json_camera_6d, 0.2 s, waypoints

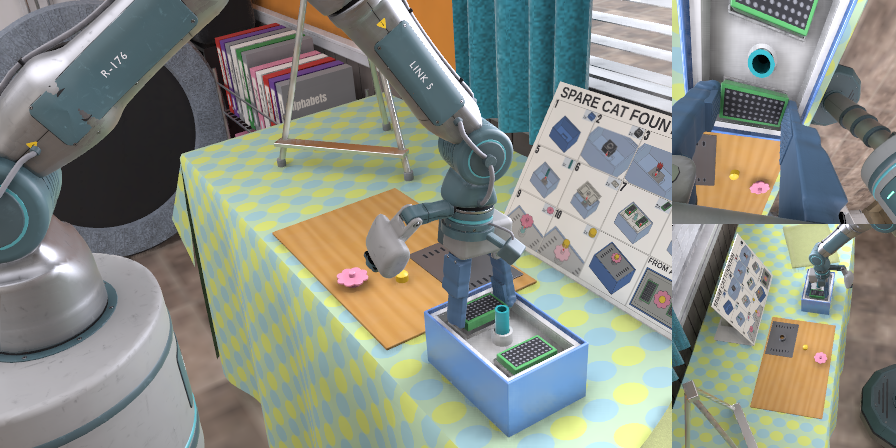R 174 128 1013, 0 90 44, -89 20 -41, 69. Camera 726, -13 -86 -49
{"arm": {"position": [0.174, 0.128, 1.013], "rotation": [0.455, 0.394, -0.799, -0.891, 0.200, -0.408], "gripper": 0.069}}

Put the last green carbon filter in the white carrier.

{"arm": {"position": [0.175, 0.129, 1.015], "rotation": [0.455, 0.393, -0.799, -0.891, 0.200, -0.408], "gripper": 0.065}}
